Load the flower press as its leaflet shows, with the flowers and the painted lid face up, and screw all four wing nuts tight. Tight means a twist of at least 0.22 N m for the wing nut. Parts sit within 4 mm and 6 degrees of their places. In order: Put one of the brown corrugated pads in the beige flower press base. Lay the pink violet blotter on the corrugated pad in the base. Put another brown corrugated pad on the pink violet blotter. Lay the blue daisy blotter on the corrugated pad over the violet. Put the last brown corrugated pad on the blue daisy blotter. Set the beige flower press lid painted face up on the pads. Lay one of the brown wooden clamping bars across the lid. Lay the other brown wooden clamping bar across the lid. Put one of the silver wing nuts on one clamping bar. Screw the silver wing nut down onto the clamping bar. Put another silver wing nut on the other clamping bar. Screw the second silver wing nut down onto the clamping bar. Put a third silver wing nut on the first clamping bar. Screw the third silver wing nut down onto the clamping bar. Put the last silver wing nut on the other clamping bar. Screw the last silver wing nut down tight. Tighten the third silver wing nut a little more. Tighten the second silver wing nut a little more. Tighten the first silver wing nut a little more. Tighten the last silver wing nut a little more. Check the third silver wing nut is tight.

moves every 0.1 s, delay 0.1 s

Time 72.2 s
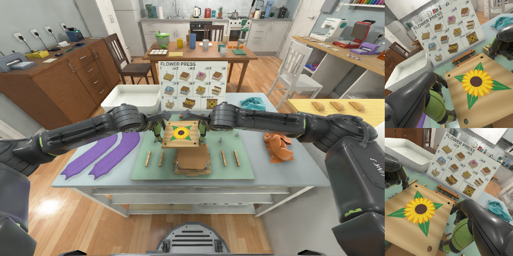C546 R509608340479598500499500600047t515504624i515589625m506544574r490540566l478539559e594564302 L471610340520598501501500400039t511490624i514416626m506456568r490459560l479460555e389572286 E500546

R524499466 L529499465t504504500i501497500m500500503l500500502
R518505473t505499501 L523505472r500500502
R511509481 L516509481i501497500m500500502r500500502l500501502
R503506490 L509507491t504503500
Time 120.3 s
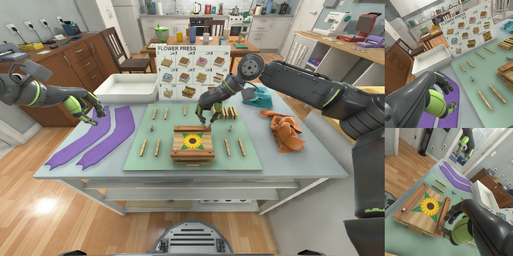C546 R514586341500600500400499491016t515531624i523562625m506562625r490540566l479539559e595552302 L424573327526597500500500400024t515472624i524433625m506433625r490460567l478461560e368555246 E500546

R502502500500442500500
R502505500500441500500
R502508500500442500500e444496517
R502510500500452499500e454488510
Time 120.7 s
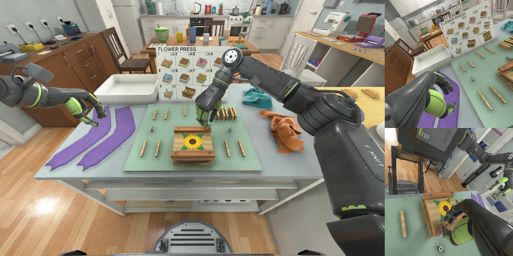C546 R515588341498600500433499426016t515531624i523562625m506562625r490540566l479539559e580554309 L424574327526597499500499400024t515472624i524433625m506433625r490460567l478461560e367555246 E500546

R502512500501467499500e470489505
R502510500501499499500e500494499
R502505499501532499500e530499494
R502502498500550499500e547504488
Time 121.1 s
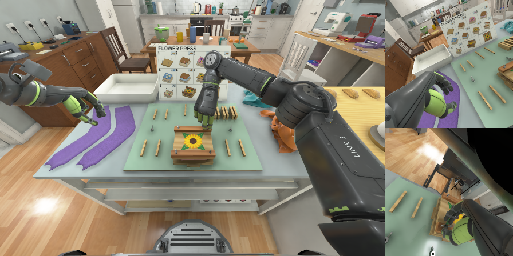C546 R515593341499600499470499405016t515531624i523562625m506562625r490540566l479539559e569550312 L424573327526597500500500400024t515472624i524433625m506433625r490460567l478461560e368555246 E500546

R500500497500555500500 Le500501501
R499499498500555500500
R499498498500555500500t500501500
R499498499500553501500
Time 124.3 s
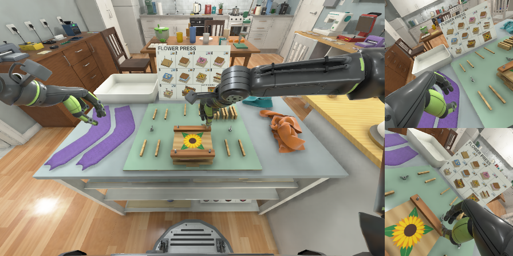C546 R513587341500600499462501592016t516532624i523562625m507562626r490540566l479539559e594524296 L424573327526597500500500400024t515472624i524433625m506433625r490460567l478461560e367555246 E500546

R502498498500459501500
R502499499500460501500e513529502
R502499499500460501500e508544509
R503499499500458501500e501551513
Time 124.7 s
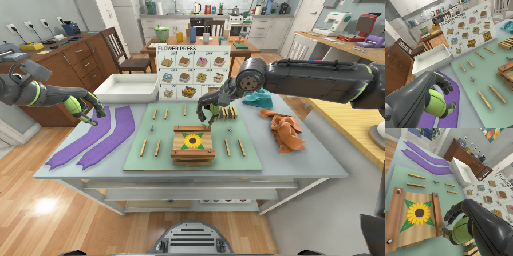C546 R514586341500600499416501554016t516532624i523562625m507562626r490540566l479539559e602533294 L424573327526597500500500400024t515472624i524433625m506433625r490460567l478461560e368555246 E500546

R504500499500456500500
R503501499500451500500
R501500499500447500500
R501501500500444501500
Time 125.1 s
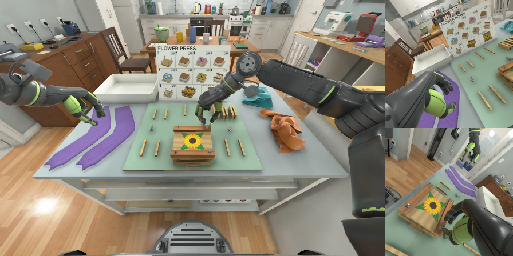C546 R514586341500600499401500487016t516532624i523562625m507562626r490540566l479539559e598549300 L424573327526597500500500400024t515472624i524433625m506433625r490460567l478461560e367555246 E500546

R502503500501442501500
R502506501501442500500e446499520
R501509502501444499500e444494516
R500511501501455499500e455494510
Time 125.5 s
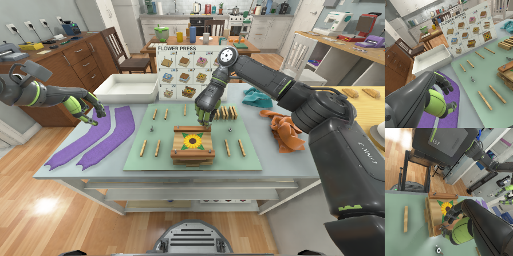C546 R515589341498600499444498417016t516532624i523562625m507562626r490540566l479539559e579553309 L424573327526597500500500400024t515472624i524433625m506433625r490460567l478461560e368555246 E500546

R501513500500472499500
R502509499501506499500
R502505498501537499500
R502500498500552499500e549503487
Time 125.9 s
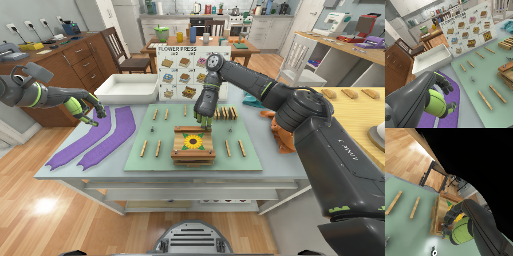C546 R515594342498600500459499409016t516532624i523562625m507562626r490540566l479539559e570554312 L424574327526597499500499400024t515472624i524433625m506433625r490460567l478461560e368555246 E500546

R501498497500555499500
R500498497500555499500
R499498498500554500500e544493478
R499498499500553501500m499498499
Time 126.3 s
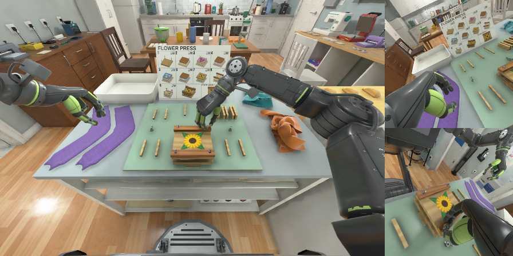C546 R515593341501600499406500465018t514531624i523562625m507564626r490540566l479539559e590554305 L424573327526597500500500400024t515472624i524433625m506433625r490460567l478461560e368555246 E500546

R500498499501550501500
R500498499501546501500e520479484
R499498499501543501500m500497498
R499498499501541501500
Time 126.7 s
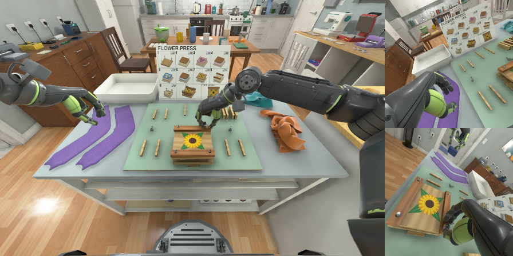C546 R514593341500600499409501542017t514531624i523562625m506564626r490540566l479539559e603545296 L424573327526597500500500400024t515472624i524433625m506433625r490460567l478461560e368555246 E500546

R500498500500541501500
R500498500500541500500m500497499
R499498500501542500500t502502500
R499498500501546500500
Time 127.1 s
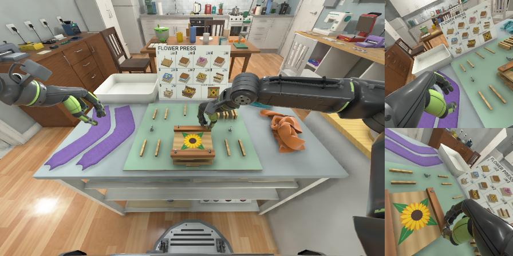C546 R514593341500600498443501582017t514531624i523562625m506563625r490540566l479539559e602539296 L424573327526597499500499400024t515472624i524433625m506433625r490460567l478461560e368555246 E500546

R500499500500550500500m500497499
R500499501500553500500
R500499501500554499500e452489519
R501499500500554499500
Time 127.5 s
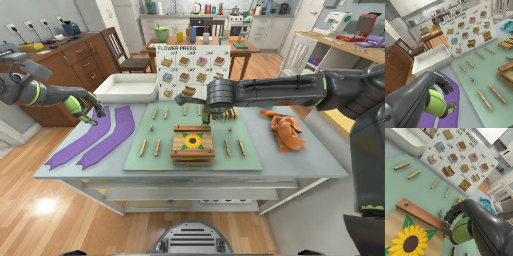C546 R514594342499600499514501599016t515531625i523562625m507562625r490540566l479539559e589535303 L424573327526597500500500400024t515472624i524433625m506433625r490460567l478461560e368555246 E500546

R501497500500542499500
R500492499500502499500t502502500m499498500
R500487497500465500500
R502485496500448500500m500500501
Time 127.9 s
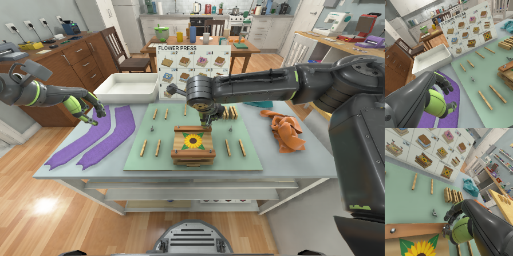C546 R514591342500600499533501594014t516532625i523562625m506560625r490540566l479539559e582533305 L424573327526597499500499400024t515472624i524433625m506433625r490460567l478461560e368555246 E500546

R502487496499444500500m500502501
R501491497499445500500t499499500
R500494498500447501500
R501496498500451501500
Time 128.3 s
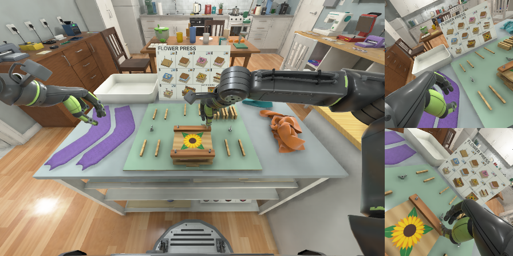C546 R514587341501600499464501593015t516532625i523562625m506562626r490540566l479539559e596537300 L424573327526597500500500400024t515472624i524433625m506433625r490460567l478461560e367555246 E500546

R502498498500455501500
R502498498500456502500
R502498499500456502500
R502499499500457501500
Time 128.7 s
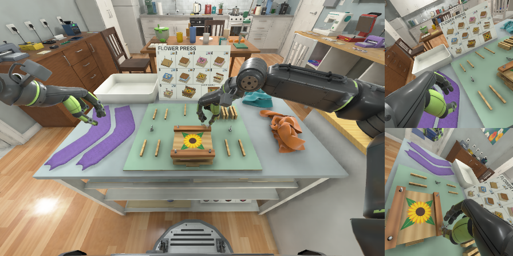C546 R514586341500600500413500550016t516532625i523562625m506562626r490540566l479539559e603544296 L424573327526597500500500400024t515472624i524433625m506433625r490460567l478461560e368555246 E500546

R502500499499455500500
R502500499500450500500
R502501500500446501500
R502502500500444501500
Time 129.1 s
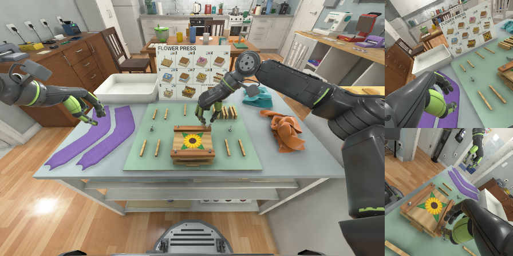C546 R515586341500600499404499472016t516532625i523562625m506562626r490540566l479539559e593553304 L424573327526597500500500400024t515472624i524433625m506433625r490460567l478461560e368555246 E500546

R502503500500442500500e448501522
R501506501501441500500
R500509501501446500500e446491515
R500512500500459499500e461486507
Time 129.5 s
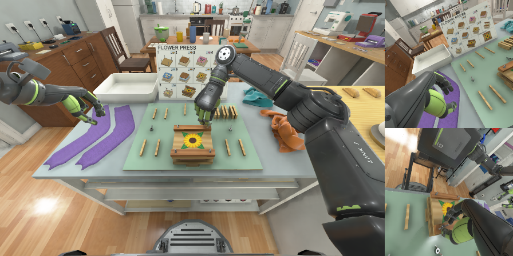C546 R515588341498600499449498414016t516532625i523562625m506562626r490540566l479539559e577553310 L424572327526597500500500400024t515472624i524433625m506433625r490460567l478461560e368555246 E500546

R502512500501482499500e483489503
R503509499501517499500e517499497
R503503499501543499500e542502491
R502498497500553499500
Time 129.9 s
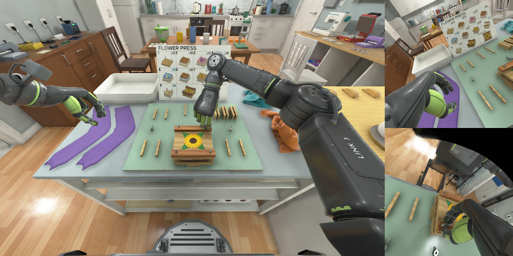C546 R515593342499600500454499411016t516532625i523562625m506563626r490540566l479539559e571551311 L424573327526597499500499400024t515472624i524433625m506433625r490460567l478461560e368555246 E500546

R501498497500555500500m501498499
R500499498500555500500
R499499498500554500500
R499498498500551501500m500497499e535487478
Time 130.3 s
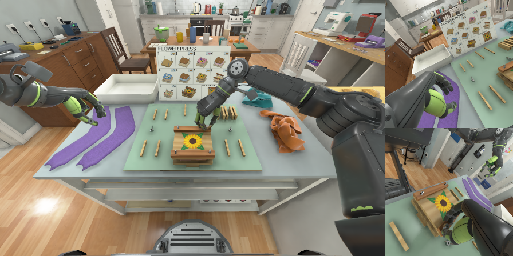C546 R515594341501600499404500471017t514531625i523562625m507564626r490540566l479539559e592552304 L424574327526597500500500400024t515472624i524433625m506433625r490460567l478461560e368555246 E500546

R500498499501549501500m499497499
R500498499501545501500
R499498499501541501500t502501499m499497498e508475489
R499498500500539501500
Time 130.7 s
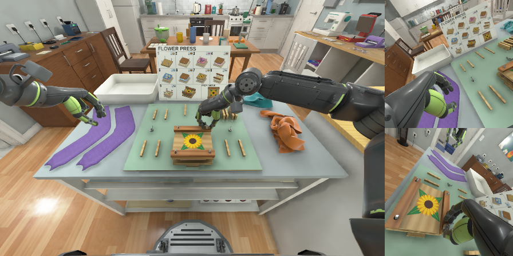C546 R514594341500600499411501545017t514531625i523562625m506563626r490540566l479539559e603542296 L424573327526597500500500400024t515472624i524433625m506433625r490460567l478461560e367555246 E500546

R499498500500539501500m500497498e494473497
R499498500501539500500m500497499
R499498499501541500500e480478506
R499498500501545500500t502502500
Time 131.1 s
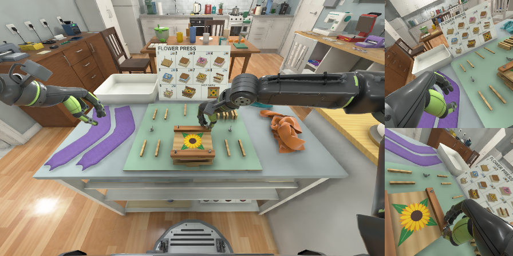C546 R514594341500600498444501583017t514531624i523562625m506563625r490540566l479539559e601534295 L424573327526597500500500400024t515472624i524433625m506433625r490460567l478461560e368555246 E500546

R500498500501549500500
R500498501501552499500m500497500e456484516
R500498501500553499500
R500498501500554499500e449491515
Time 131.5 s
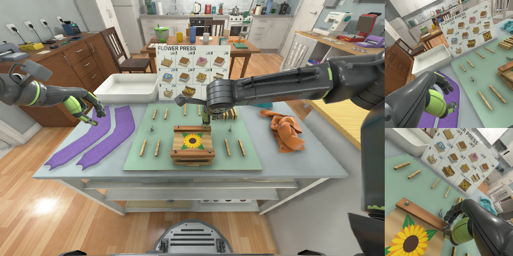C546 R514594342500600499524502597016t515531624i523562625m507562625r490540566l479539559e582526303 L424573327526597499500499400024t515472624i524433625m506433625r490460567l478461560e368555246 E500546

R500498500501548499500
R500498499501528499500t502502500
hold
hold
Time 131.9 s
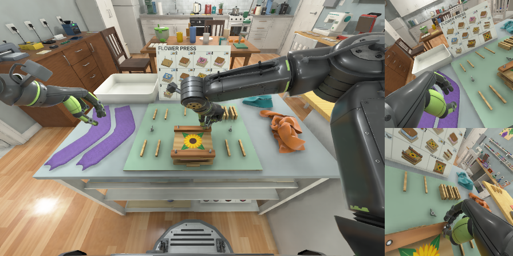C546 R514594342500600499564501577016t515531624i523562625m507562626r490540566l479539559e571525306 L424573327526597499500499400024t515472624i524433625m506433625r490460567l478461560e368555246 E500546

Rm499498499
hold
R500497499500494500500t501501500
R500491499500475501500
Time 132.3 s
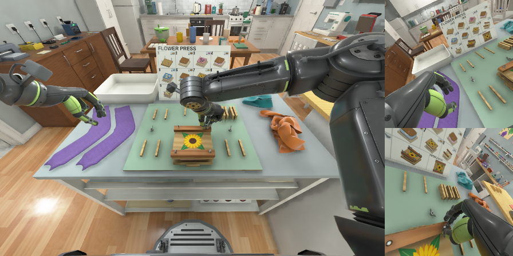C546 R514594342500600499561501579015t516532624i523562625m506562625r490540566l479539559e571525305 L424573327526597500500500400024t515472624i524433625m506433625r490460567l478461560e368555246 E500546

R501486498500456501500m500499499e540495486
R502485497500446501500t500499500e550499481
R502487497500444501500t499499500m501502501e550508481 L502498499
R502490497501448501500e543511482
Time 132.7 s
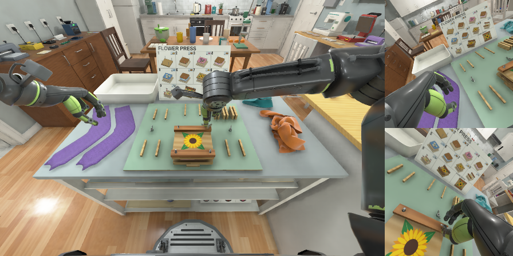C546 R514588342500600498492502600015t516532624i523562625m506561625r490540566l479539559e590526299 L424573327526597500500500400024t515472624i524433625m506433625r490460567l478461560e368555247 E500546

R501494497501451501500e534511484
R501496498501454501500
R502497499500457501500
R503498499500460501500
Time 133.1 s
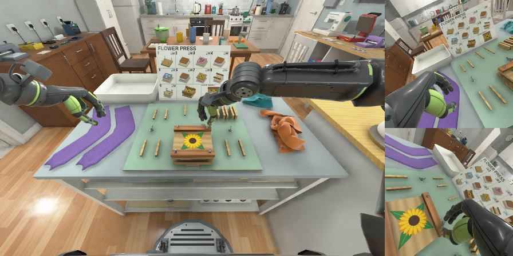C546 R514586341500600499430501572016t515532624i523562625m507562626r490540566l479539559e601532294 L424573327526597500500500400024t515472624i524433625m506433625r490460567l478461560e368555246 E500546

R502499499500459501500e507535506
R502500499500457500500e499542512
R504501499500456500500
R503500499500452500500
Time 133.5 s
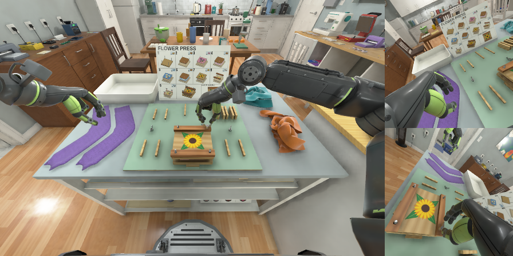C546 R514586341500600499402500518016t515532624i523562625m507562626r490540566l479539559e601546298 L424573327526597500500500400024t515472624i524433625m506433625r490460567l478461560e367555246 E500546

R502500499500448501500
R502501500500445501500
R502502500501442500500
R501505501501441500500e444501521
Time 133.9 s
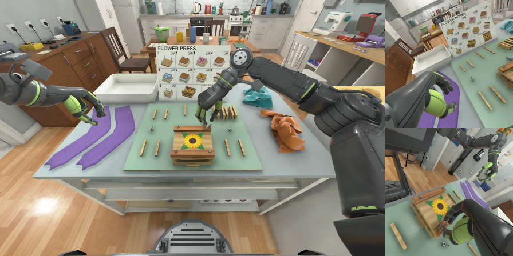C546 R515586341498600500419498441016t515532624i523562625m507562626r490540566l479539559e585552307 L424573327526597500500500400024t515472624i524433625m506433625r490460567l478461560e368555246 E500546

R500509502501443500500e443496517 Le500499500
R501512501501454499500e455495510
R501513500501470499500e471496505
R502510499501502499500
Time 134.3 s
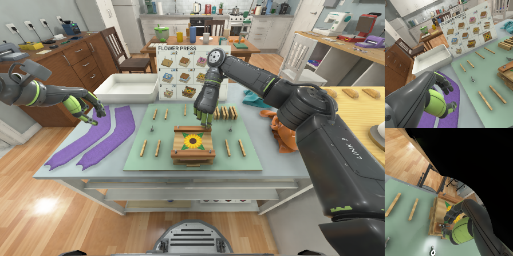C546 R515592342498600499474499404016t515532624i523562625m507562626r490540566l479539559e568551312 L424573327526597499500499400024t515472624i524433625m506433625r490460567l478461560e368555246 E500546

R501504499501535499500
R503500498500551499500
R502499496499554499500e553501482
R500498497500555500500e550496480
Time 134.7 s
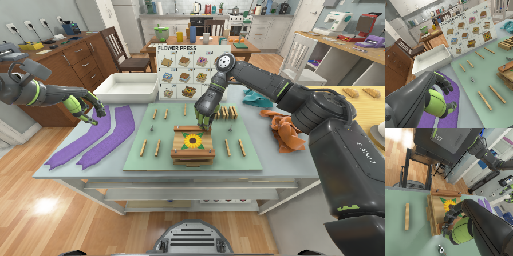C546 R515593341499600500422499437017t515531624i523562625m507564626r490540566l479539559e584553308 L424573327526597500500500400024t515472624i524433625m506433625r490460567l478461560e368555246 E500546

R499498498500555500500m499498499
R500499499500553501500e538490478
R500499499500550501500
R499498499500546501500m500498499
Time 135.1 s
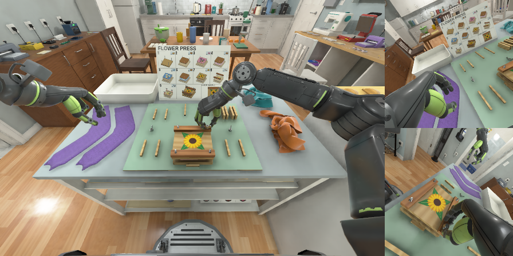C546 R514593341500600499400500500017t514531624i523562625m506564626r490540566l479539559e598551301 L424573327526597499500500400024t515472624i524433625m506433625r490460567l478461560e368555246 E500546

R499498499501542501500m500497499
R499498499501540500500e505476492
R500498499500540500500t502501500m500497499
R500499500500540501500
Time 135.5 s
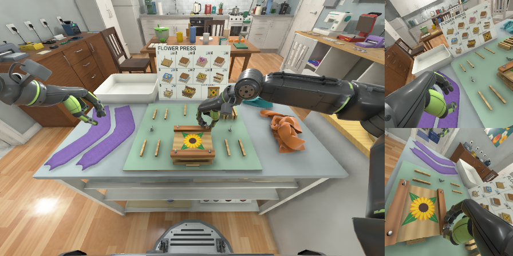C546 R514593341500600499423501564017t514531624i523562625m506564626r490540566l479539559e603540296 L424573327526597500500500400024t515472624i524433625m506433625r490460567l478461560e368555246 E500546

R499499500501541500500t502502500m500496498
R499498500501545500500
R499498500501549500500
R500498501501552500500
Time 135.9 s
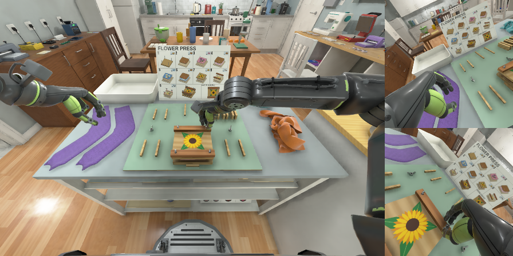C546 R514594342500600498479501598016t515531625i523562625m506562625r490540566l479539559e594535300 L424573327526597499500499400024t515472624i524433625m506433625r490460567l478461560e367555246 E500546

R500498501501553500500e454488518
R500498501500554499500t502501499
R501498500500550499500
R500493499501516500500
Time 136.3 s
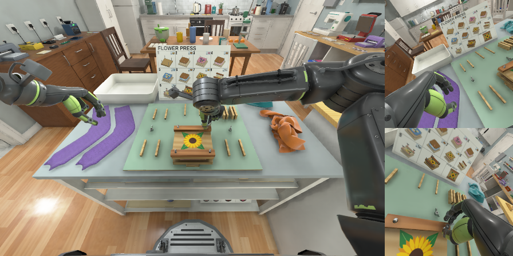C546 R514593342499600498545502589016t515531624i523562625m506562625r490540566l479539559e580532305 L424573327526597500500499400024t515472624i524433625m506433625r490460567l478461560e368555247 E500546

R500488498501474500500m499498500
R502485497501451500500
R502485497501444500500m500501501
R501489498500445500500t499500501m501502501
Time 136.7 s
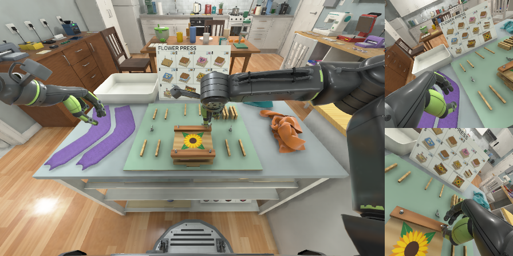C546 R514589342500600499509501600014t516532624i523562625m506560625r490540566l479539559e585532304 L424573327526597500500500400024t515472624i524433625m506433625r490460567l478461560e368555247 E500546

R500493498500449501500t499499501
R501496498500452501500e528514486
R502497498501455501500t499500500e519513490
R502498499500456501500
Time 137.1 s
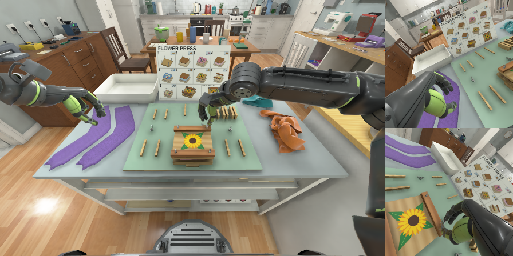C546 R514587341501600499432501573016t516531625i523562625m507562625r490540566l479539559e602539296 L424573327526597500500500400024t515472624i524433625m506433625r490460567l478461560e368555246 E500546

R502498499500457501500
R502498499500456501500
R502499499500455501500
R502500499500452501500
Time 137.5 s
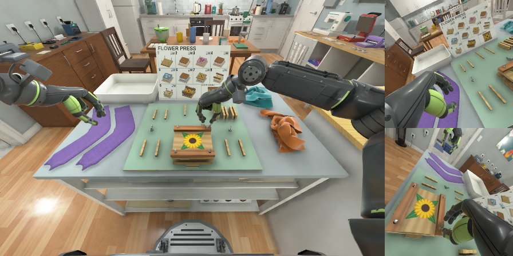C546 R514586341500600499401500517016t515531625i523562625m507562625r490540566l479539559e601548298 L424573327526597500500500400024t515472624i524433625m506433625r490460567l478461560e368555246 E500546

R502501499500448501500
R502502500501445500500
R502503500501443500500
R502505500501441500500e444500522
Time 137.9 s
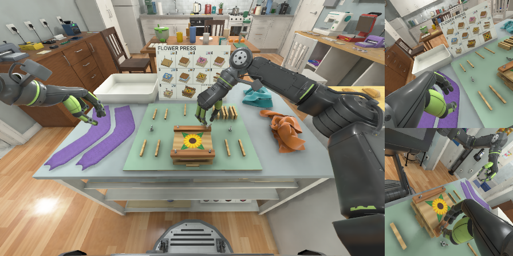C546 R515587341499600500419499441016t515531625i523562625m507562625r490540566l479539559e585554307 L424573327526597500500500400024t515472624i524433625m506433625r490460567l478461560e368555246 E500546

R501508501501442500500e443493517 Le500499499
R500511501501453499500e454488510
R501512500501470499500e472489505
R502510500500503499500e503495498
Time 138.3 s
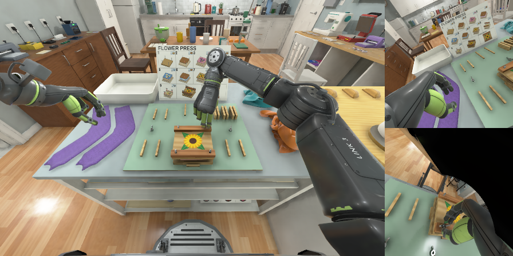C546 R515591342498600500471499404016t515531625i523562625m507562625r490540566l479539559e570551312 L424573327526597500500500400024t515472624i524433625m506433625r490460567l478461560e368555246 E500546

R502505499500535499500e531499494
R503501497500551499500e548506489
R502498497500554499500
R500498498500555500500m499498499
